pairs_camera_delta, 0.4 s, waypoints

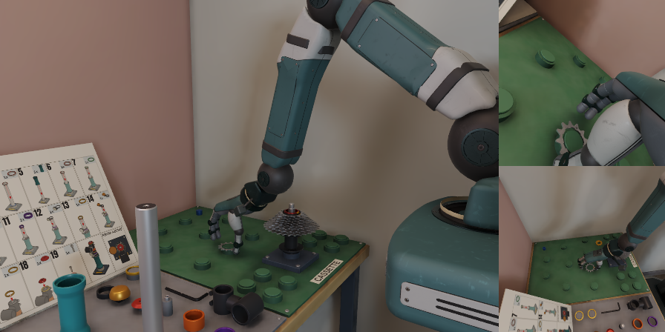R -58 182 983, -12 94 33, -68 -31 66, 62, tips 15 8 125, 21 84 125, 4 85 125. Base. Camera 405, -1 -98 -20

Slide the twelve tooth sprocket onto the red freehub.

position x=+2 y=+0 z=+2 rotation rx=+0.1 ry=+0.4 rz=+0.1 grip=-3 thumb thumb_x=+0 thumb_y=+3 thumb_z=-1 index index_x=+0 index_y=+0 index_z=+0 middle middle_x=+0 middle_y=+0 middle_z=+0 | base forward=+0 left=+0 turn_left=+0.0
